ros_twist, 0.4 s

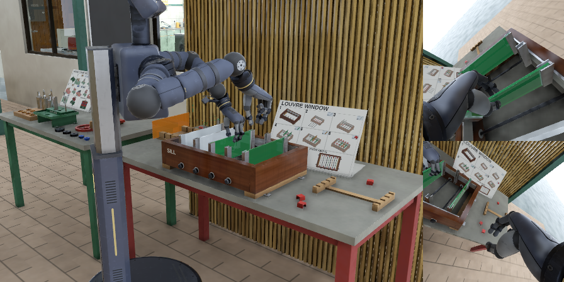R 340 -420 331, 0 0 -100, 96 30 0, 20, tips 16 29 124, 24 64 126, 6 65 125, -10 40 66, -21 39 59. L 425 -2 149, -2 0 -100, -49 87 1, 16, tips 15 -31 125, 23 -62 125, 6 -62 125, -10 -40 59, -22 -39 54. Base. Camera -256 -1725 683, 31 91 -28, 95 -32 -1

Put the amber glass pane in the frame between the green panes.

right_twist: {linear: {x: 0.000, y: 0.000, z: 0.000}, angular: {x: 0.00, y: 0.00, z: 0.00}}
right_gripper: {position: 0.020}
right_thumb: {thumb_x: 0.000, thumb_y: 0.000, thumb_z: 0.000}
right_index: {index_x: 0.000, index_y: 0.000, index_z: 0.000}
right_middle: {middle_x: 0.000, middle_y: 0.000, middle_z: 0.000}
right_ring: {ring_x: 0.000, ring_y: 0.000, ring_z: 0.000}
right_little: {little_x: 0.000, little_y: 0.000, little_z: 0.000}
left_twist: {linear: {x: -0.003, y: 0.007, z: 0.067}, angular: {x: 0.00, y: 0.00, z: 0.00}}
left_gripper: {position: 0.017}
left_thumb: {thumb_x: 0.000, thumb_y: 0.000, thumb_z: 0.000}
left_index: {index_x: 0.000, index_y: 0.000, index_z: 0.000}
left_middle: {middle_x: 0.000, middle_y: 0.000, middle_z: 0.000}
left_ring: {ring_x: 0.000, ring_y: 0.002, ring_z: 0.008}
left_little: {little_x: 0.001, little_y: 0.002, little_z: 0.009}
cmd_vel: {linear: {x: 0.000, y: 0.000}, angular: {z: 0.000}}
